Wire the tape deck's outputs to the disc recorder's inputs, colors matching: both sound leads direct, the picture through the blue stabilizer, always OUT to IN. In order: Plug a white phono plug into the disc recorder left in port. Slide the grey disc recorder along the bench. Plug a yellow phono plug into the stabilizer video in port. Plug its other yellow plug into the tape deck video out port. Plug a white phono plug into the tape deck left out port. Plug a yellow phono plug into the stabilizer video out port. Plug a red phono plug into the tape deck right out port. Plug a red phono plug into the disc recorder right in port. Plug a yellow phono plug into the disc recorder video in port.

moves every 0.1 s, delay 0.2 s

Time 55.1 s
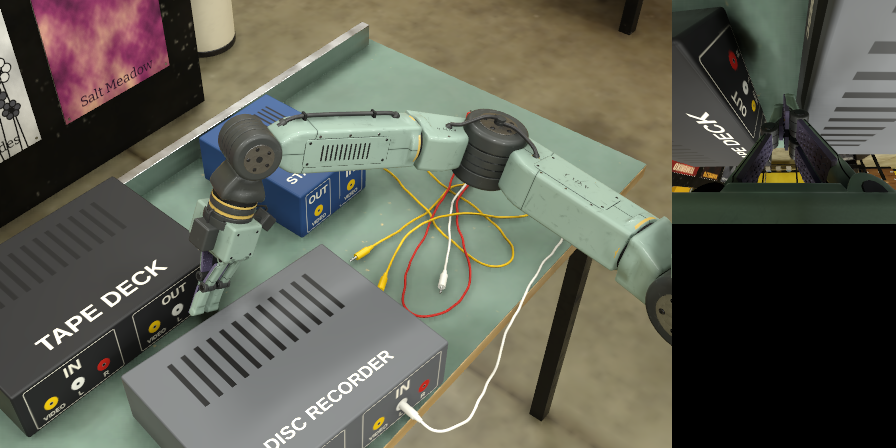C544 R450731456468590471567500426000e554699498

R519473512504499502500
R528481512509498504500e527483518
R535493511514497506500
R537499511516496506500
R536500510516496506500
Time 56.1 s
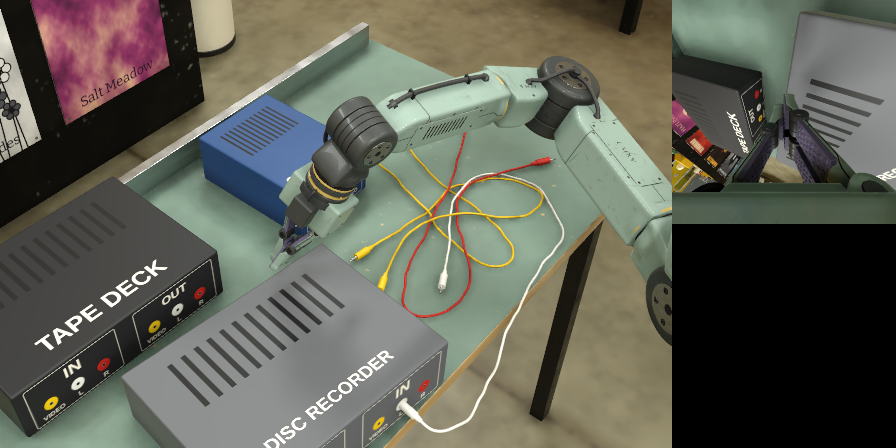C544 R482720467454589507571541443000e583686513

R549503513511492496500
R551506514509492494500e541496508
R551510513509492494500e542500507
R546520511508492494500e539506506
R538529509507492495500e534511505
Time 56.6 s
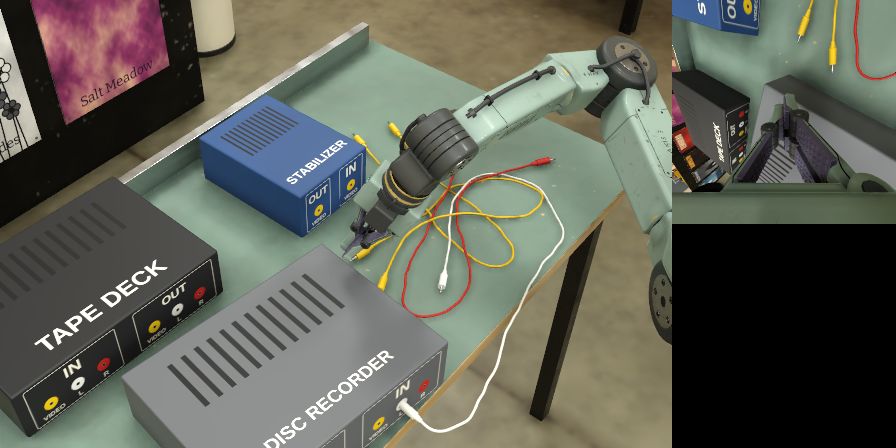C544 R509723474457588520580548463000e604683518

R527533507505493496500
R516530504503495497500
R508522502
R504513501
R502506500500500500500
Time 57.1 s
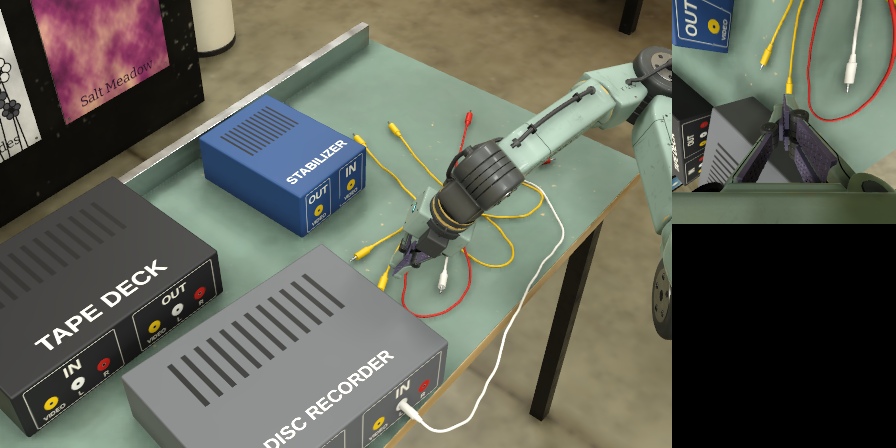C544 R522738477459588523586546476000e617690520

hold
hold
hold
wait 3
R499501502499500497524
R497503504497500495500
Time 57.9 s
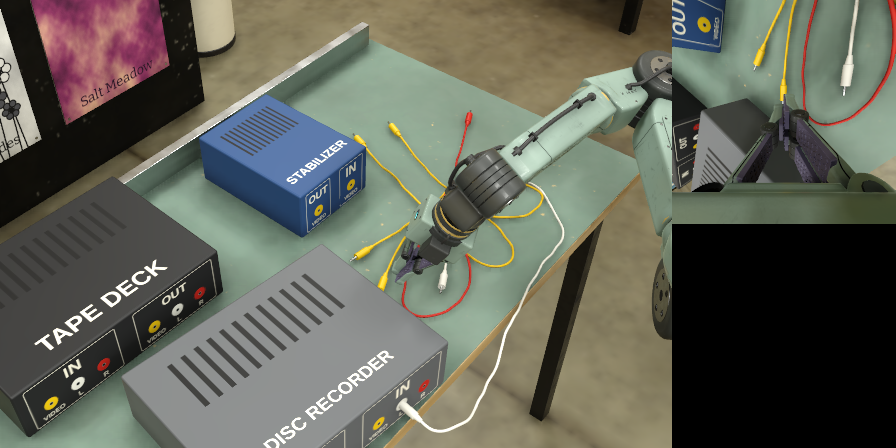C544 R523739477459588523586546476000e617691520

R495506507495500491500
R494508509493500488500
R492508510492500486500e481499499
R492508510491501485500e479499499
R492509510492501485500e478501499
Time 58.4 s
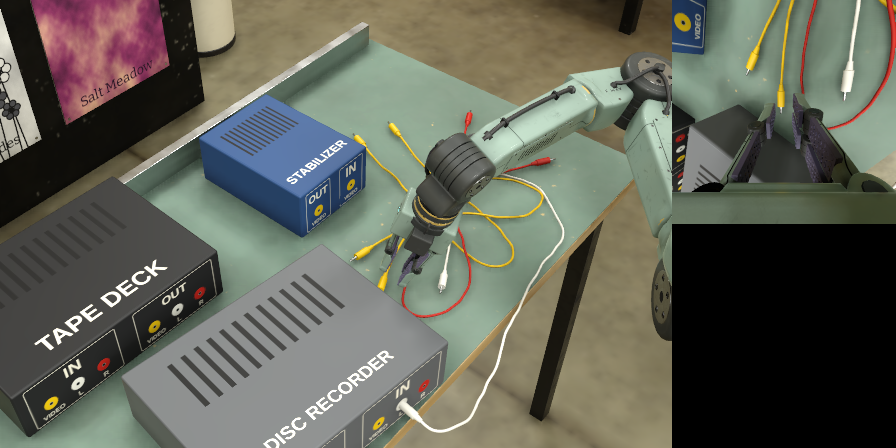C544 R520742480476596514592527472024e611691520

R492511510492501486500e479504499
R494514508494500489500
R496516506496500492500
R498514503
R499510501
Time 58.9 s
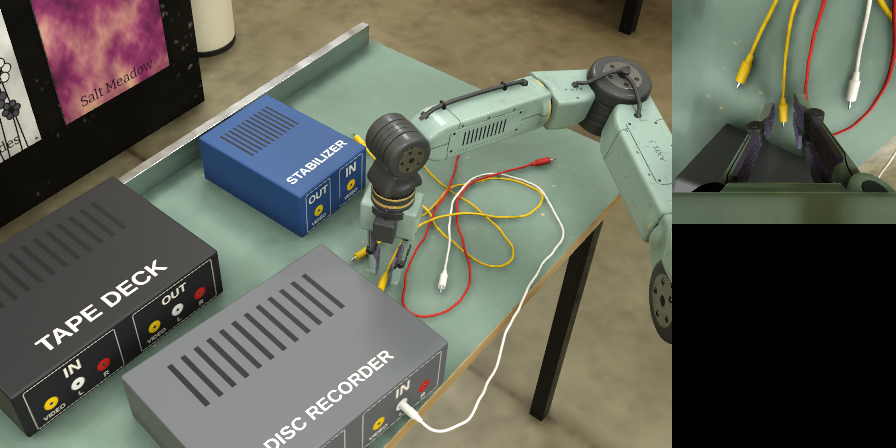C544 R516749485499600500595501469024e600694519

R500505500500500500500
hold
hold
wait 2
R500500500500500500476
hold
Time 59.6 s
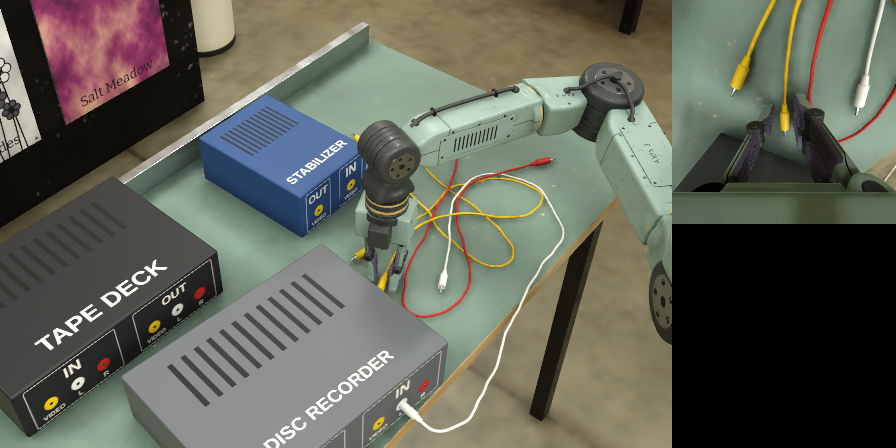C544 R516752485500600500595500469024e600696519

hold
hold
hold
hold
hold
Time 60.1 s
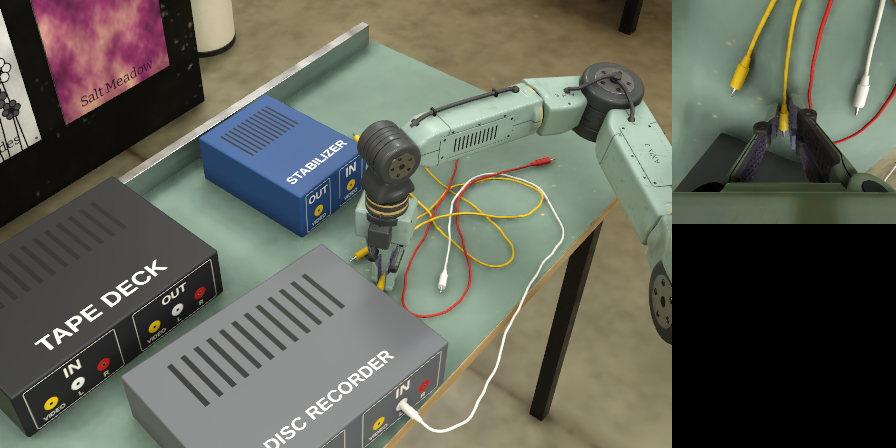C544 R516752485500600500595500469011e600696519

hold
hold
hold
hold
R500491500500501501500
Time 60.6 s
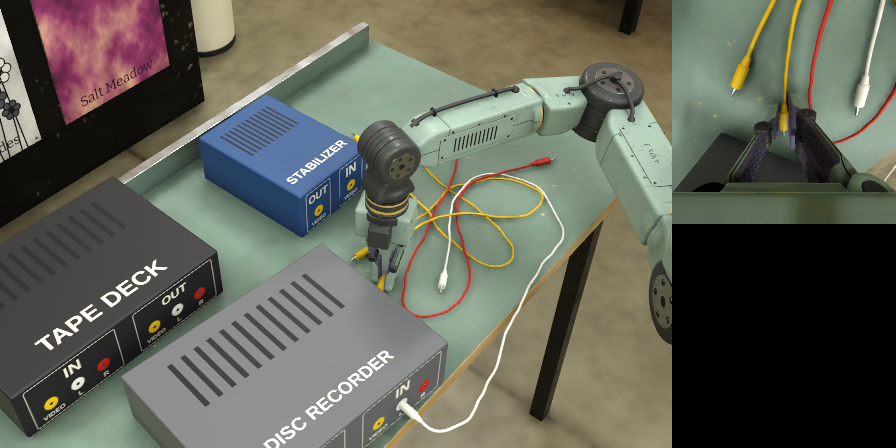C544 R516752485500600500595500469010e600696519

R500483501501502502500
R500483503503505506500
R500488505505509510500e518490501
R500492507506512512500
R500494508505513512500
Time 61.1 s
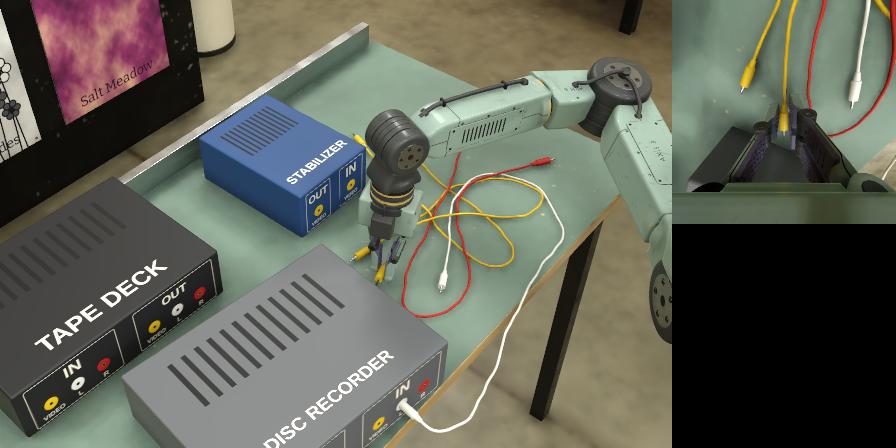C544 R516746487492600505592510462012e604692519

R500496508504513512500
R500497509503513512500
R501498509503513512500
R501499509503513512500
R500498509502514512500
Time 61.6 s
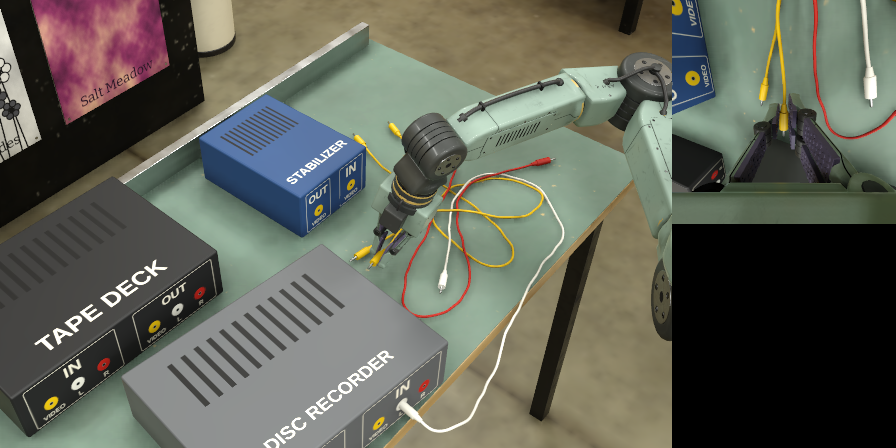C544 R516743491472595517575533442011e615692520

R501498510501514512500e516502499
R501498511499515510500
R502498512496516507500
R501498512494517505500
R502498512494518504500
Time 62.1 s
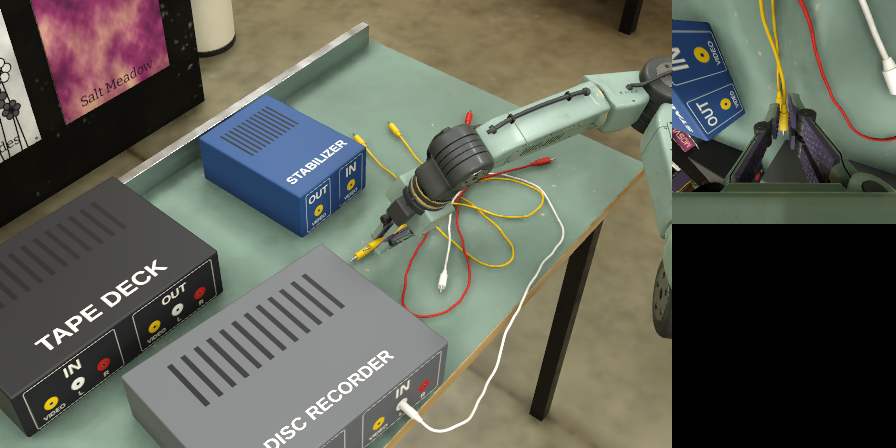C544 R517742497461588526549544425010e622695520

R502499511494517504500
R502499512494517505500
R502498512494517505500
R501498512494517505500e504503500
R501498512495516504500e502501500
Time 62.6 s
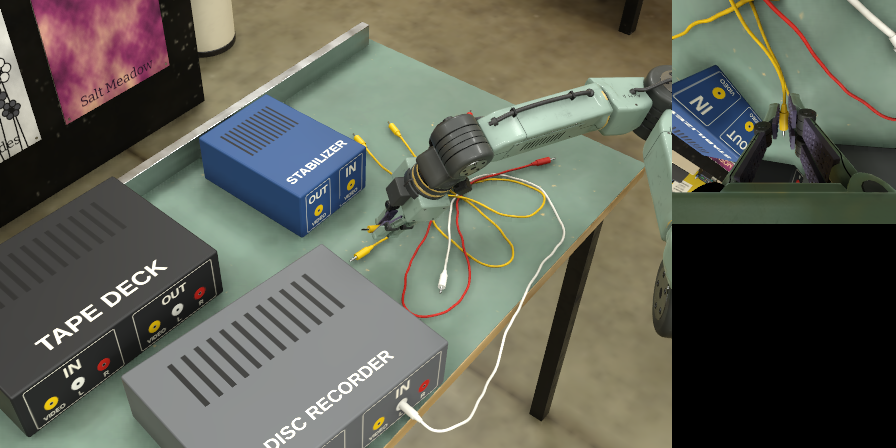C544 R518741503462588528518537409010e624698520

R502498512494517504500e502503500
R502498511494517505500e503504500
R502498512494517505500e503505500
R502498512493516503500e500503500
R502499511492516501500
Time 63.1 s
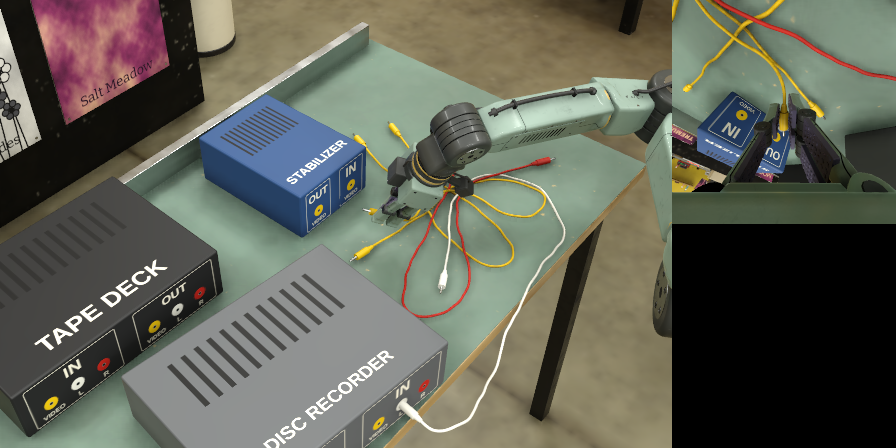C544 R519740510464588531485527405010e626700520

R502499509491515498500
R501499508489513495500
R501499508488513493500
R501500508489513493500
R500501508490514493500
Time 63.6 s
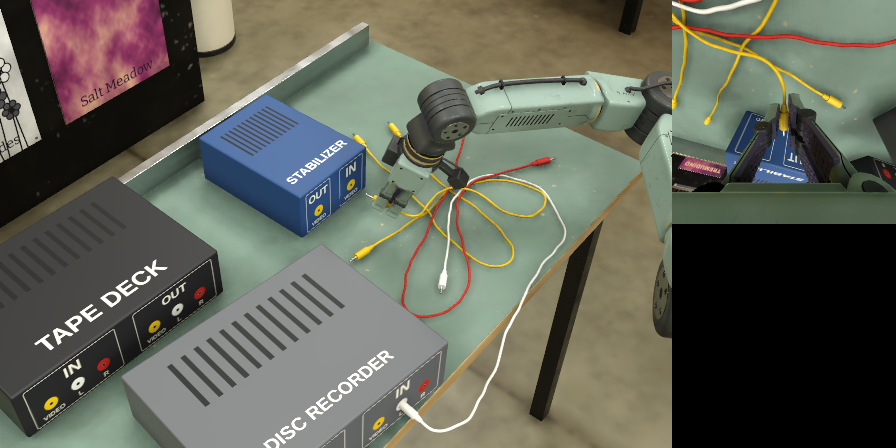C544 R520740515476595522460511409010e621700521

R499502507490514493500
R498503507490513492500e483496500
R497504507490512491500e480494499
R495506507492510492500
R494507507493508493500
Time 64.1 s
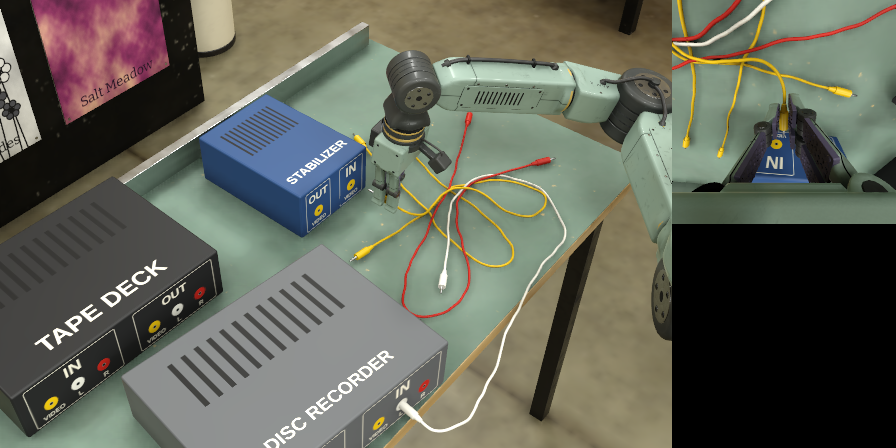C544 R519741519493600506439501420010e612699521

R494507506
R495506505
R496504503
hold
hold
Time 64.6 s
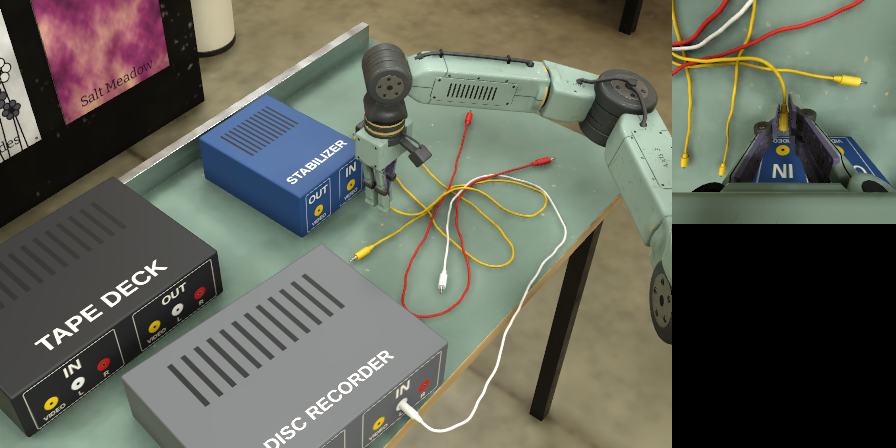C544 R516744522500600500434500425010e605700520

hold
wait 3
R496500505
R491500509
R489500510
R490500508500500500500
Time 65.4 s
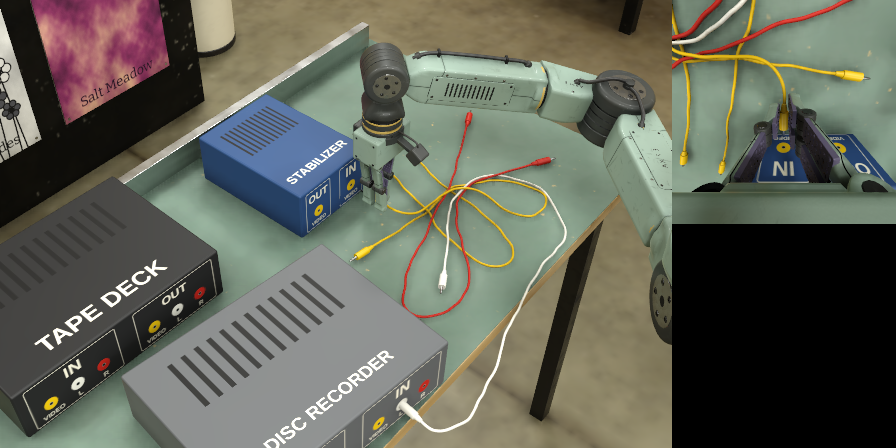C544 R515744524500600500434500425010e603700520

R492500507
R492500507
R493500507
R493500507
R493500507
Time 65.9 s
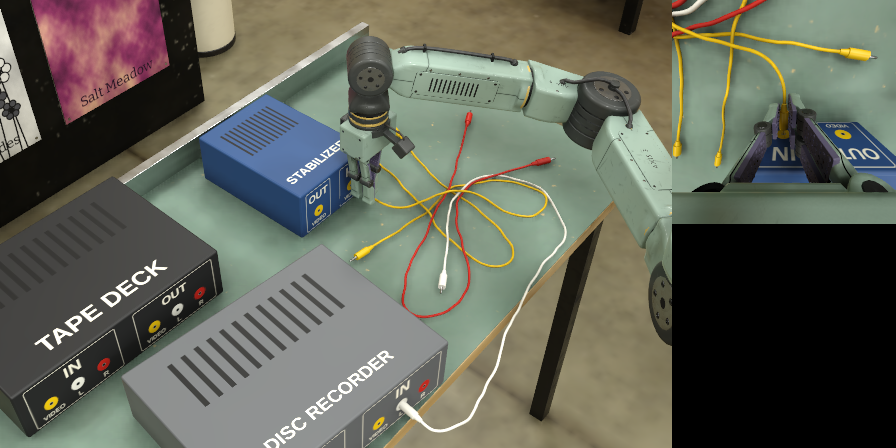C544 R510744528500600500434500425010e598700520

R492500507
Re498495499
hold
hold
hold
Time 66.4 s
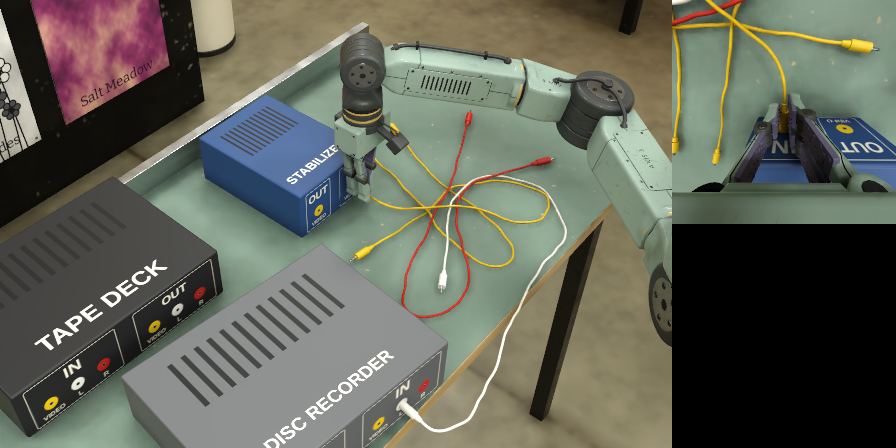C544 R509744529501600499434500425010e596699519

hold
R499500502
R501500499
R502500499
hold
hold
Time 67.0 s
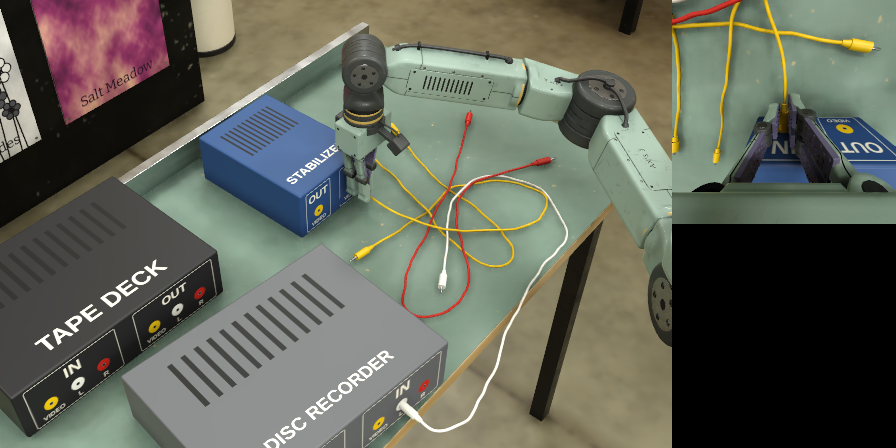C544 R509744529500600500434500425010e598699519

R501499499500500499529
hold
hold
R501500500
hold
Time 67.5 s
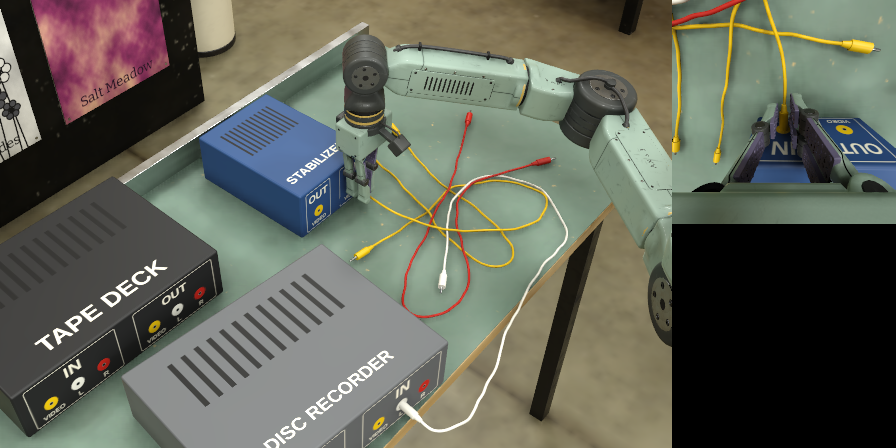C544 R509744528500600500434500425022e598699519

hold
hold
hold
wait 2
R501491499500500501500
R502483497501499502500
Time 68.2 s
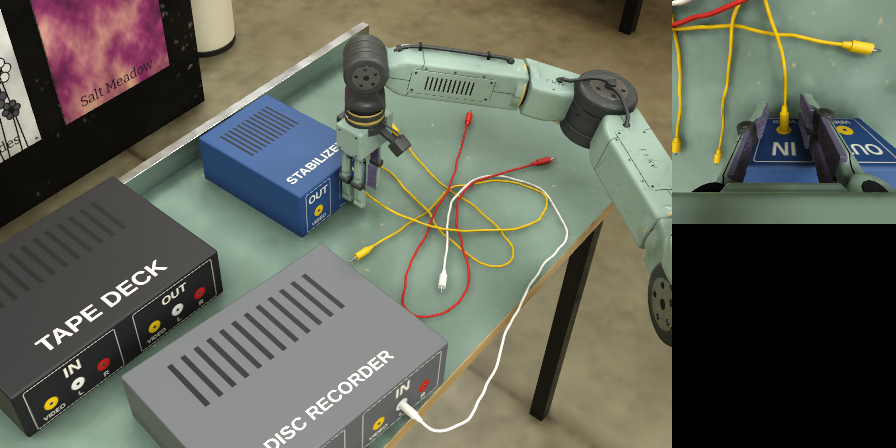C544 R509744528500600500434500425040e598699519

R503482495504495504500
R503485494507491506500
R502488494509488508500
R501491493509487508500
R501493491510487508500e520498502
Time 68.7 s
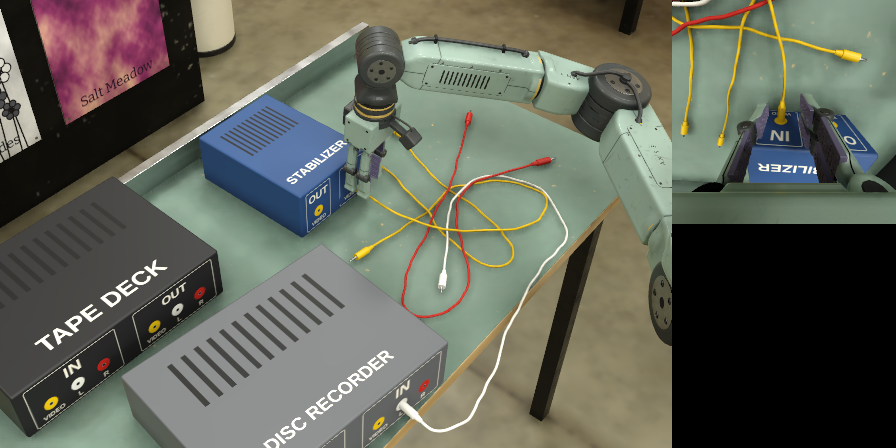C544 R511736526491599509444502417040e604696520

R501495490510487507500e518497501
R501497489510487507500
R500498489510487507500
R500497489511487507500
R501498488511487506500
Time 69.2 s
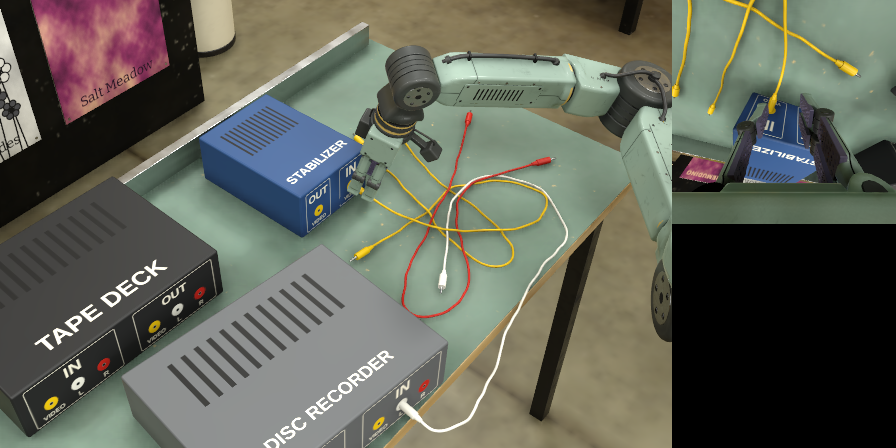C544 R511733520473593524464513408040e614696520

R501499487510486503500
R502499485508484500500
R502499484507484497500e503493499
R502499484506484496500e501492499
R502500484506484495500e499493499
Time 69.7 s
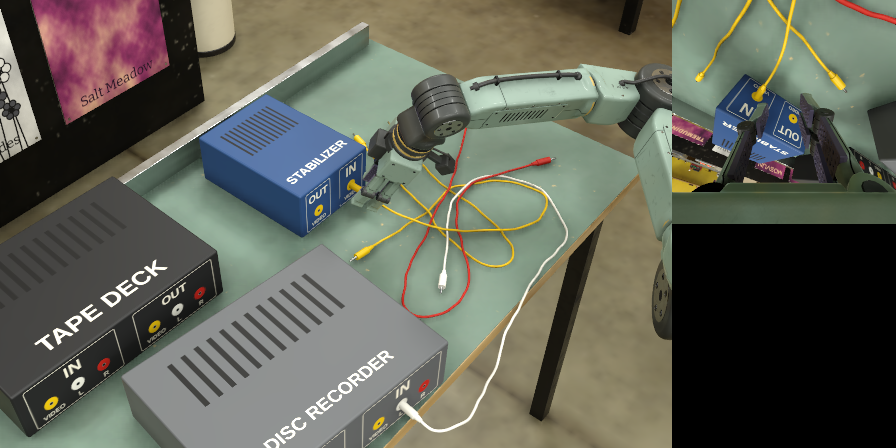C544 R512733513462587531490529405040e620696520

R502501483505483495500
R502502483505483495500
R502502483506483495500
R501503484506483495500
R501504484506483495500
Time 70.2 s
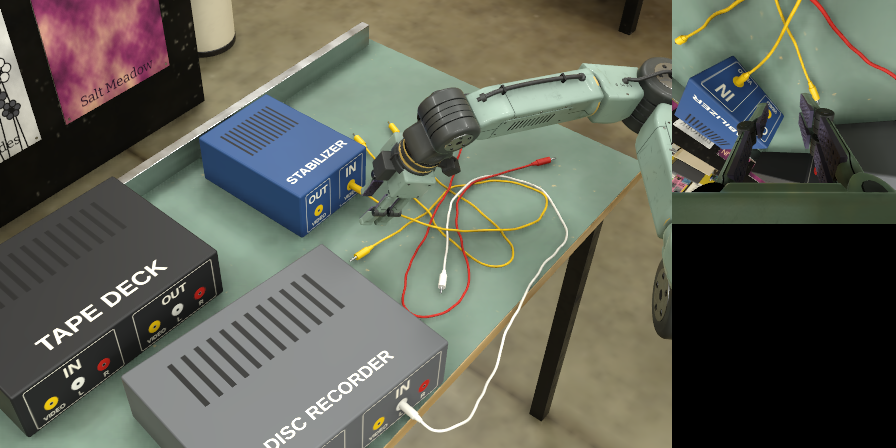C544 R513733504461588528522539411040e619694520

R502505484506484496500e498495499
R502506484507484496500
R502507487506487496500
R501507488505489496500
R501506490503493498500
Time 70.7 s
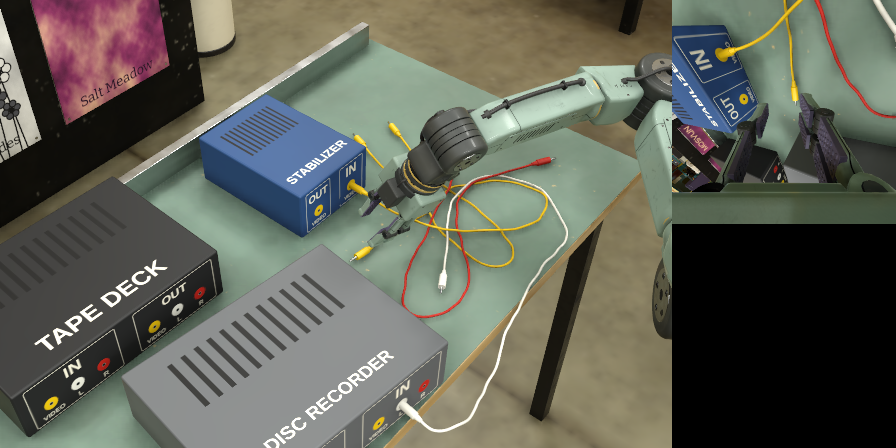C544 R513736496460588527550546426040e618692520

R501505493501496499500
R501503496
R500501499500500500500
hold
hold
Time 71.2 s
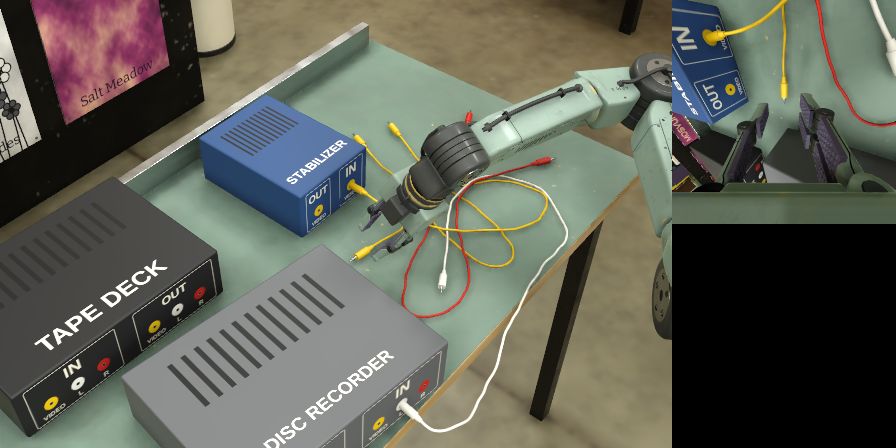C544 R514738492460588527556547431040e617692520

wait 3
R500502502498500497488
R499504504496500495500
R497506506494500491500
R496508509493500488500
R496509510491501487500e481499499
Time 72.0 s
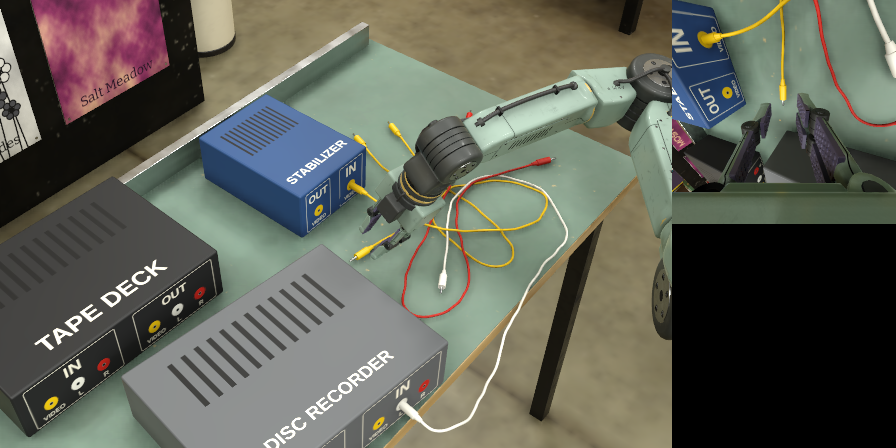C544 R513740494467592522559538429028e614693520

R496510510490501486500e480500499
R496510511491500486500e477501498
R496512511491500486500e476504498
R497515508493500488500e479506498
R498517505495500492500e486508499
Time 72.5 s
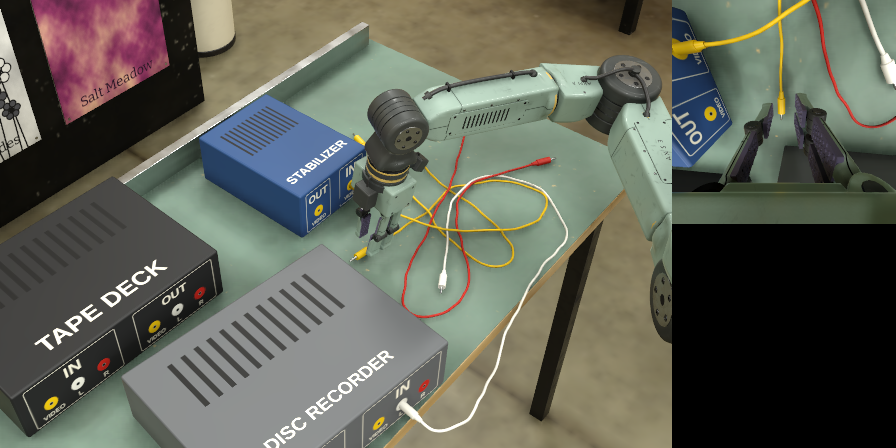C544 R511745500492600505565509424028e603693519

R499516503497500496500
R499511501
hold
R500501500
hold
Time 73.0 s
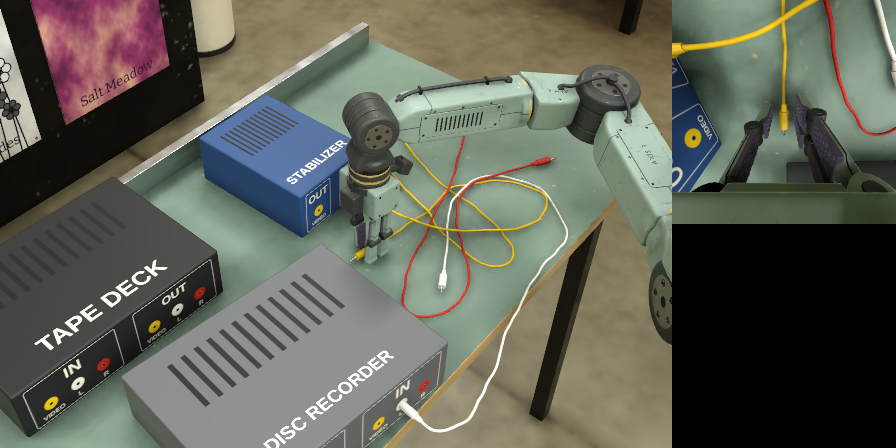C544 R510752501500600500565500424028e599697519

hold
hold
R500500500500500500472
hold
hold
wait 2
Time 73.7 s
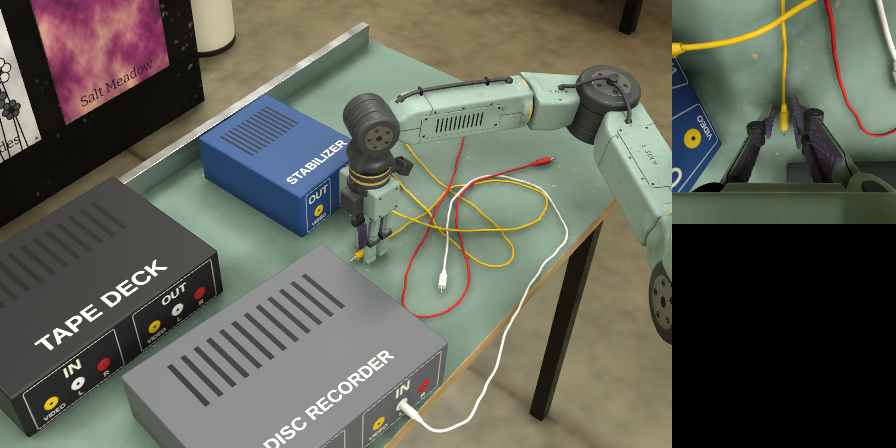C544 R510752501500600500565500424016e599697519

hold
hold
hold
hold
hold
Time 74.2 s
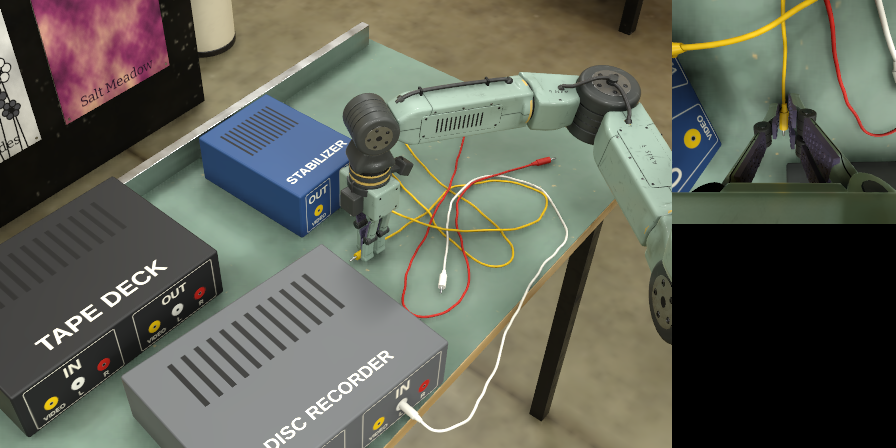C544 R510752501500600500565500424011e599697519

R499490500500501500500
R498481499500502500500
R491477498499507500500
R483477497499513501500e485487495
R479482496498517502500e485489495
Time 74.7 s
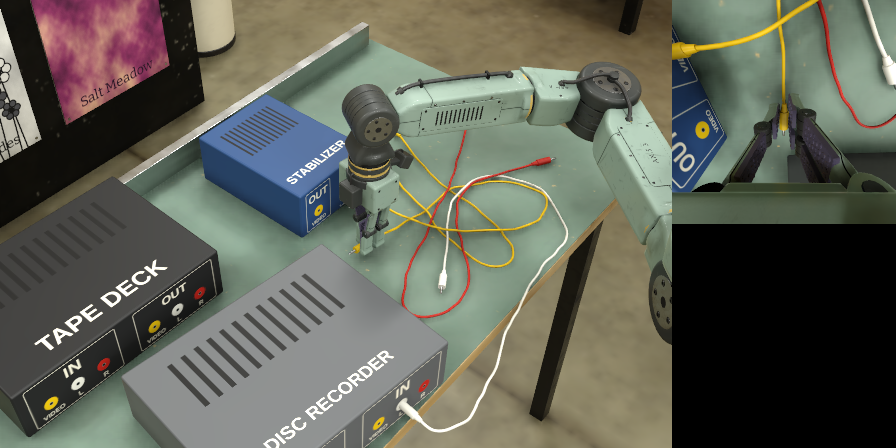C544 R509745501499600499561500421010e597694519

R478486495497518503500e485493495
R479489495496518503500e487497496
R478490495495518503500e488498496
R478490493495517503500
R478491492495517503500
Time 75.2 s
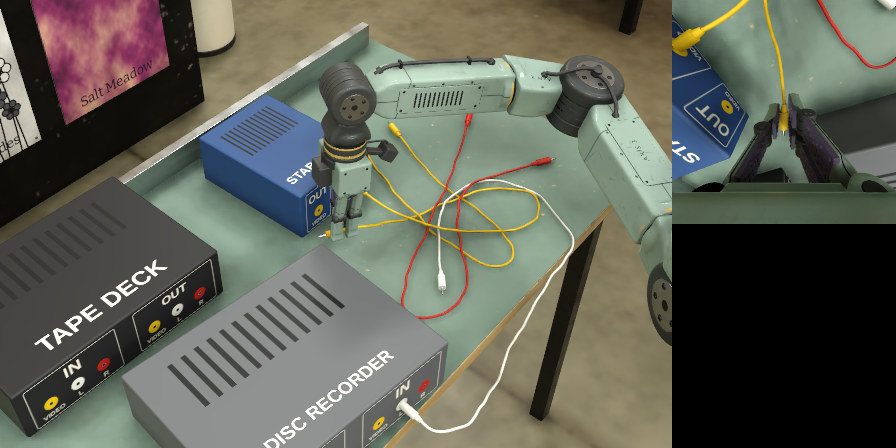C544 R497737499494600494532496406010e589690516

R479493490495518503500
R479494488495518502500
R480496486494517502500
R479497485494517502500e488499495
R480498484493518501500e489498495
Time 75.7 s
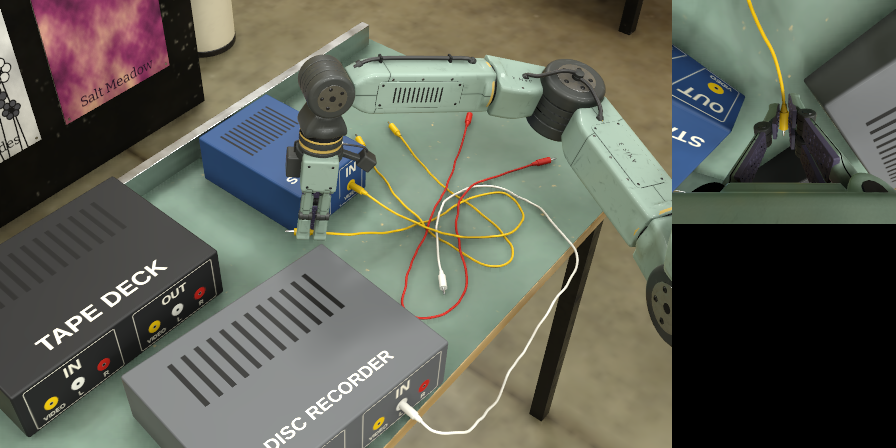C544 R485734493487598487501487401010e581691514

R482498484493517501500
R482500483493517501500
R482500482493517500500
R482500482493517500500
R482501482492517500500
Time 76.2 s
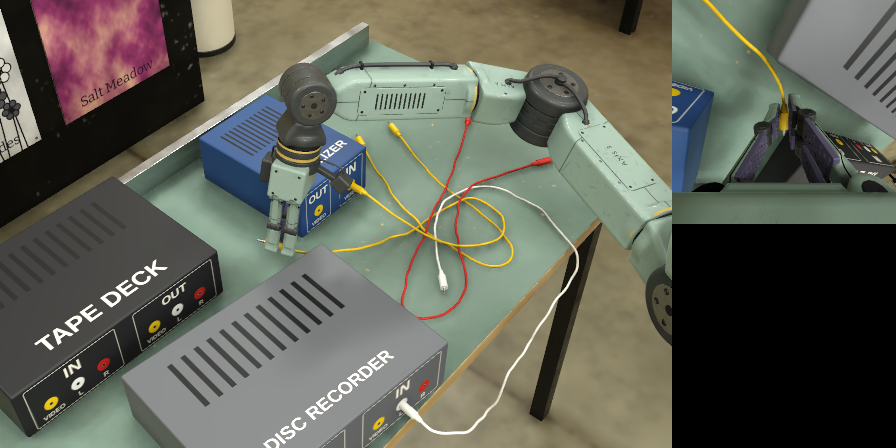C544 R475733484481596480469475408010e574691511

R483502483492517500500e490501495
R482502482492517499500
R481503480493516498500
R479505477494513498500
R476507476497508499500
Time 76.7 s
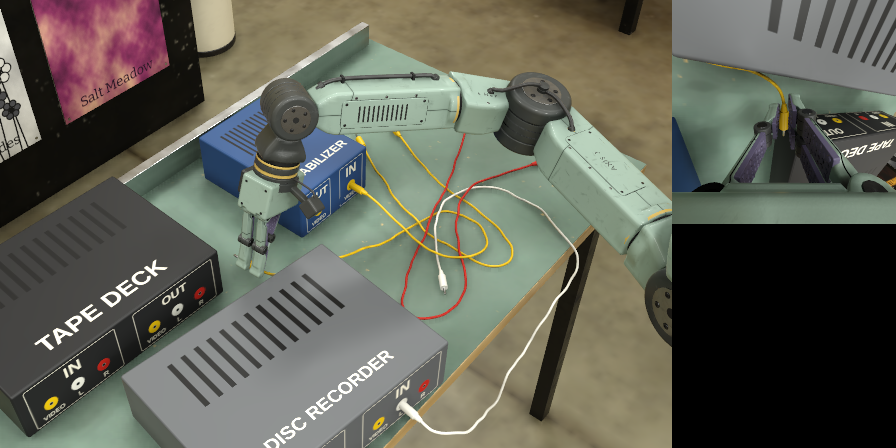C544 R465734474476593473442464427011e567693507

R474508473e475500482
R473508472e475500480
R473508472e474501478
R475510474
R477510477
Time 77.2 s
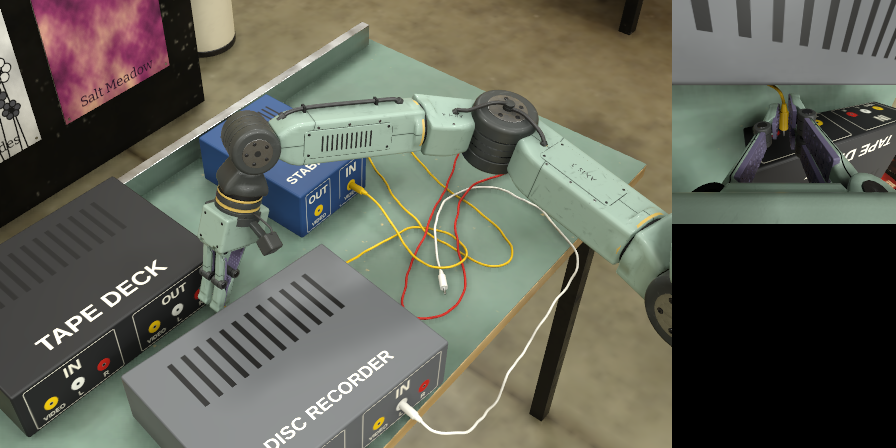C544 R451738460475593472437463432011e553694497

R480511479
R483511481
R488509486
R492505491
hold
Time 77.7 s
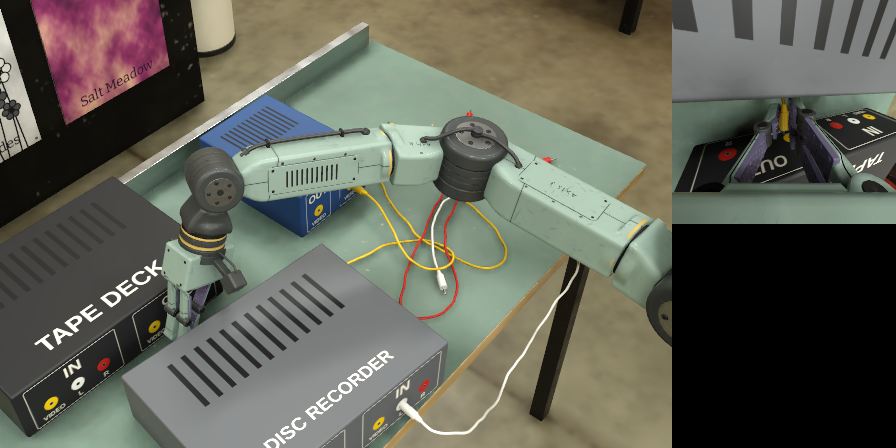C544 R441744449475593472437463432011e544697487

hold
hold
R500500500
hold
hold
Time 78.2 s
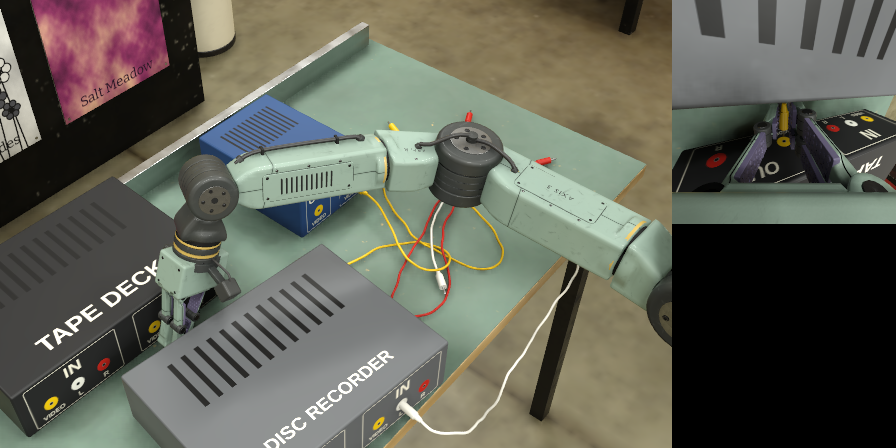C544 R440745448474593473437462432011e543697487

hold
hold
hold
hold
R497500503
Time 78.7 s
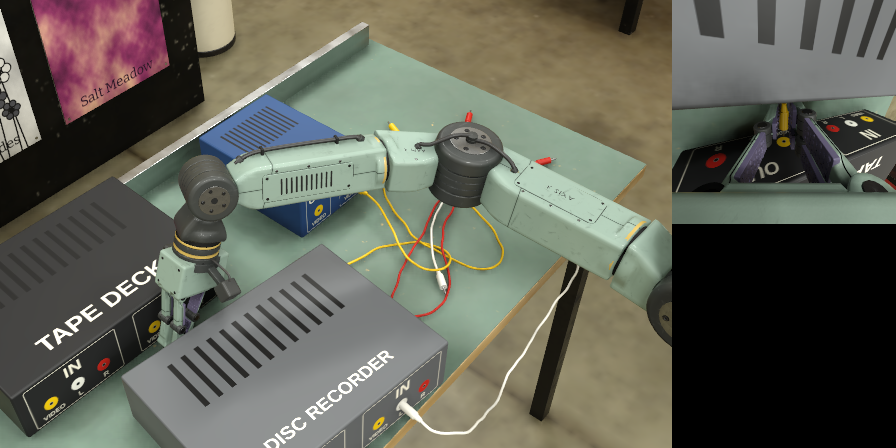C544 R440745448475593472437463432011e543697486

R493500506
R492500507
R493500506
R493500506
R492501508
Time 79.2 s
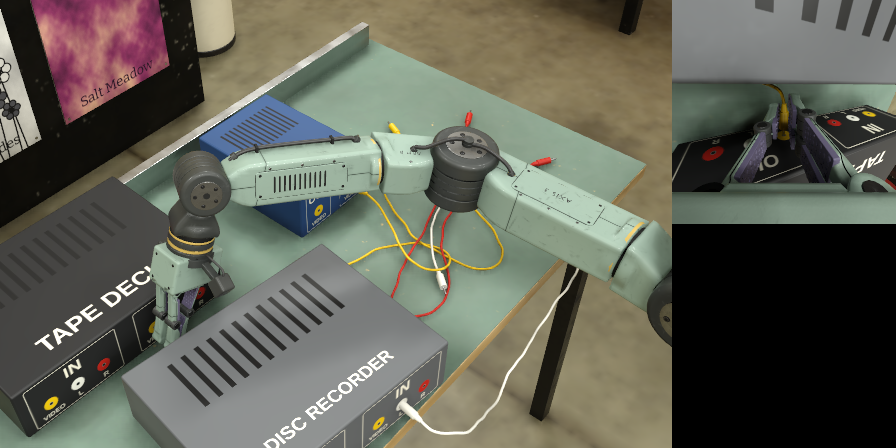C544 R437744451475593472437463432010e541698484

R492501508e496496494
R492501508e496497495
R492501507
hold
hold
